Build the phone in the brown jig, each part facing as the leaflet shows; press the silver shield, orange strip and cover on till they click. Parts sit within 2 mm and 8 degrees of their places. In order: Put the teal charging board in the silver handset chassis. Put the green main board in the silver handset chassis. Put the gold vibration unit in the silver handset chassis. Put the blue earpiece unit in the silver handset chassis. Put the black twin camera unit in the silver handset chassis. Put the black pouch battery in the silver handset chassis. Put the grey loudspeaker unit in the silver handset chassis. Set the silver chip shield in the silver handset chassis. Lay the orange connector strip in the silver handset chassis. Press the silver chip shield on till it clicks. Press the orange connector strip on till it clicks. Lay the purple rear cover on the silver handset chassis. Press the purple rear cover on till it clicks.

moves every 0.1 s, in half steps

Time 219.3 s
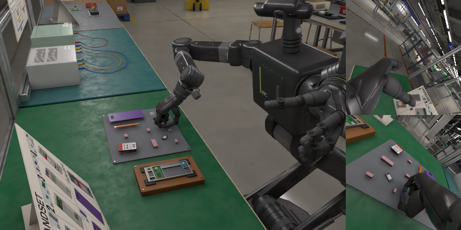C528 R493662526500600500404500472004t518533606i519559608m507543568r490540560l478540555e511611612 L549569373404515476475489596096t515512623i521394624m504394625r487393622l472396602e633620386

R501466501
R499470501
R500478503
hold
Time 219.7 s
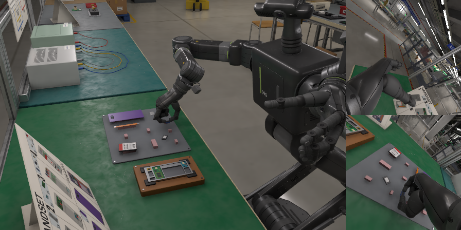C528 R493657525500600500404500472004t518533606i519559608m507543568r490541560l478540555e511609612 L549569373404515476475489596096t515512623i521394624m504394625r487393622l472396602e633620386

hold
hold
R497498479
R492498453e474496448
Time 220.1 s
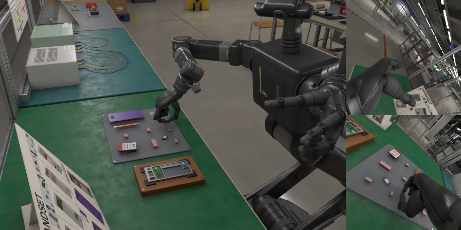C528 R493657523500600500404500472004t518533606i519559608m507543568r490541560l478540555e511609611 L549569373404515476475489596096t515512623i521394624m504394625r487393622l472396602e633620386

R486498417501500504500e458496411
R483496396503502506500e453498385
R480496382503502506500e458502370
R479496378503502506500e468500369
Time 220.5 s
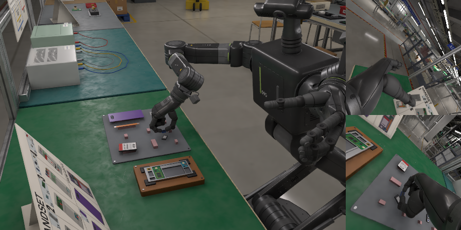C528 R489656504497600502404498473004t518533606i519559608m507543568r490541560l478540555e503608591 L549569373404515476474489596096t515512623i521394624m504394625r487393622l472396602e633620386

R480496379501500507500e481498371
R480496379501500507500e489498374
R480496382501502507500e499498375
R479496380501502507500e507498376
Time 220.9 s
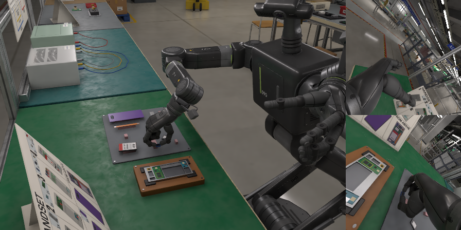C528 R485656480494600504404495474004t518533606i519559608m507543568r490541560l478540555e500608567 L549569373404515476474489596096t515512623i521394624m504394625r487393622l472396602e633619386

R479496380501502507500e517496378
R480496379501500507500e527496376
R483496379501500507500e537498375
R486500385501500507500e544500380
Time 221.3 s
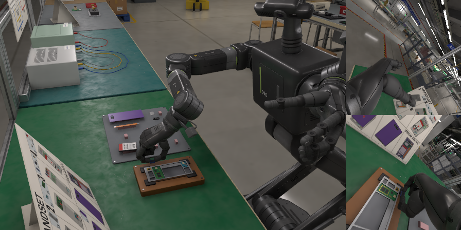C528 R482656457490599506404492474004t518533606i519559608m507543568r490541560l478540555e505607544 L549569373404515476474489596096t515512623i521394624m504394625r487393622l472396602e633619386

R494504408501500507500
R502506435
R506504465
R503502483
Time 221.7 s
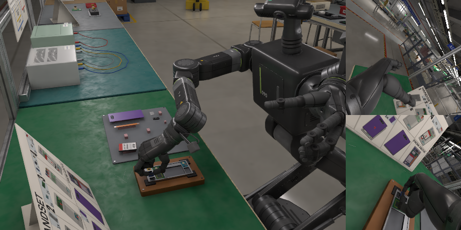C528 R482657445488599507404490474004t518533606i519559608m507543568r490541560l478540555e511608529 L549569373404515476474489596096t515512623i521394624m504394625r487393622l472396602e633619386

R502500496
R501498499
hold
hold
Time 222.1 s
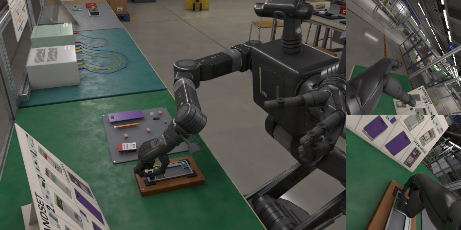C528 R482657444488599506404490474004t518533606i519559608m507543568r490541560l478540555e512608528 L549569373404515476475489596096t515512623i521394624m504394625r487393622l472396602e633619386

hold
Rt501502499i500496498m500501499r500501499
hold
R501496504
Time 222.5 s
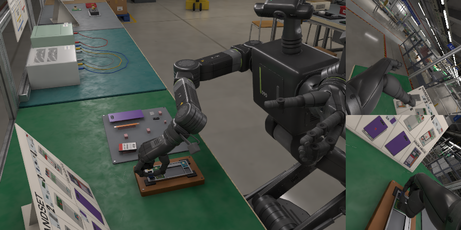C528 R482657444488599506404490474004t518533607i518559608m507544567r490541560l478540555e512608528 L549569373404515476475489596096t515512623i521394624m504394625r487393622l472396602e633619386

hold
hold
hold
R503504503501500501500
R506510503501498501500
